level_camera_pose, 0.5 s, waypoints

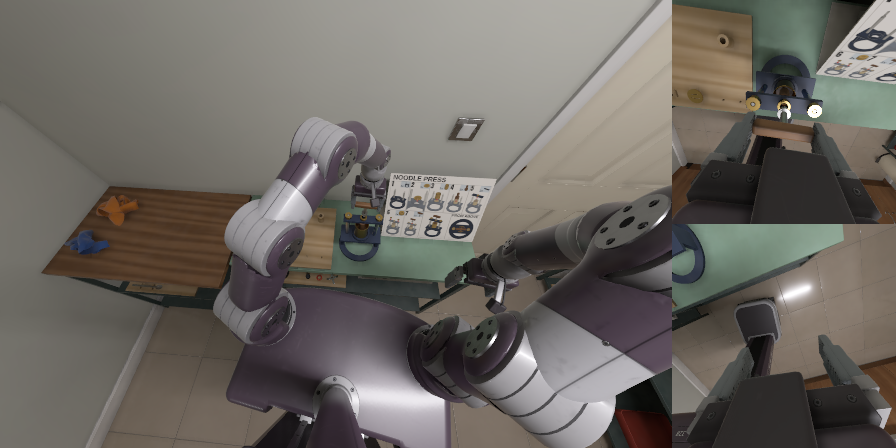R 357 605 171, 0 100 0, 97 0 -23, 94. L 105 638 466, 0 100 0, 99 0 -14, 79. Camera 936, 0 85 52, 100 0 0
R589651293500600500597500477094 L526660367500600500599500486079

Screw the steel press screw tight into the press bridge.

L526663367500600499599500487071
